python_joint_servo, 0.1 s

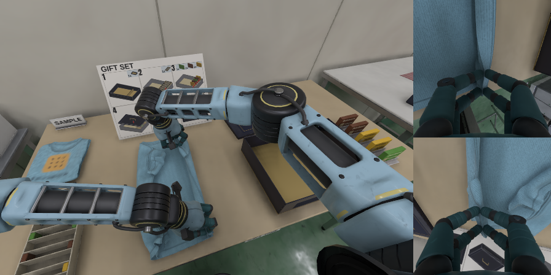R joints 91 6 -103 64 -101 83 146, 583 -45 76, 23 -21 -95, -4 97 -22, 0, tips 19 -11 128, 19 5 127, -19 8 128, -19 -8 128. L joints 84 25 -107 126 -114 52 17, 286 -66 35, -1 -46 -89, 0 -89 46, 0, tips 18 11 128, 19 -5 126, -19 -7 127, -19 9 128. Torso joints 652. Base. Head -17 46. Camera 131 -24 553, 66 -21 -72, -30 -95 0
right.servo_j([1.592, 0.100, -1.789, 1.116, -1.769, 1.448, 2.554])
right.gripper.move(0.000)
right.move_thumb(0.019, -0.011, 0.128)
right.move_index(0.019, 0.005, 0.127)
right.move_middle(-0.019, 0.008, 0.128)
right.move_ring(-0.019, -0.008, 0.128)
left.servo_j([1.460, 0.439, -1.866, 2.200, -1.990, 0.899, 0.289])
left.gripper.move(0.000)
left.move_thumb(0.018, 0.011, 0.128)
left.move_index(0.019, -0.005, 0.126)
left.move_middle(-0.019, -0.007, 0.127)
left.move_ring(-0.019, 0.009, 0.128)
torso.move(0.652)
base.move(0.000, 0.000, 0.000)
head.move(-0.303, 0.805)

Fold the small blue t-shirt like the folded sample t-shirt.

right.servo_j([1.579, -0.025, -1.827, 1.030, -1.816, 1.441, 2.499])
right.move_thumb(0.019, 0.011, 0.115)
right.move_index(0.019, -0.025, 0.104)
right.move_middle(-0.019, -0.026, 0.103)
right.move_ring(-0.019, 0.026, 0.103)
left.servo_j([1.425, 0.559, -1.884, 2.255, -2.049, 0.797, 0.243])
left.move_thumb(0.018, -0.011, 0.115)
left.move_index(0.019, 0.025, 0.104)
left.move_middle(-0.019, 0.025, 0.104)
left.move_ring(-0.019, -0.024, 0.104)
